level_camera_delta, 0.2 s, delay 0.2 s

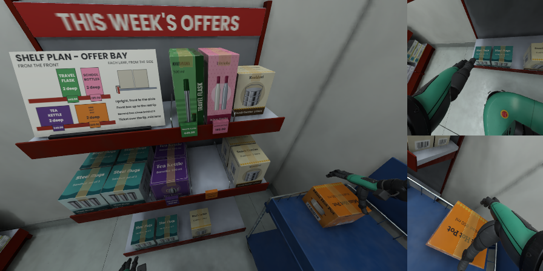R 615 566 315, 0 100 0, -15 0 99, 96, tips 17 -35 110, 21 130 107, 4 131 108, -12 132 104, -32 125 84. L -259 804 66, 32 95 -4, 71 -27 -65, 29, tips 56 -104 75, 26 -143 97, 4 -153 102, -18 -145 97, -40 -123 85. Base. Head 0 36. Camera 1426, 0 61 79, 100 0 0

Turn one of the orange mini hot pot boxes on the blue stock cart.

R500508501500501500500t497498496i500500500m500500500r500499500l501500500 L500500500500500500499t500500500i500500500m500500500r500501501l500501501
